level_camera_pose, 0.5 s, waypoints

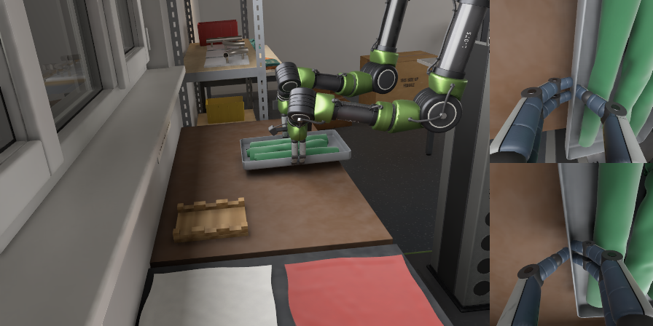R 114 517 1442, 0 100 0, 4 0 -100, 0, tips 0 -8 145, 12 6 145, -12 6 146. L 122 517 1223, -2 98 21, -4 -21 98, 0, tips 0 10 144, 12 -5 146, -12 -5 145. Base. Camera 1370, -3 39 92, 100 7 0
R529629610500600500504500400000t500500500i500500500m500500500 L531629556498598521496479598000t500500500i500500500m500500500 B500500500

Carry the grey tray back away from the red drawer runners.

Rt500519490i500484491m500480489 L531629555498598521496479598000t500480490i500517491m500514493 B500489500
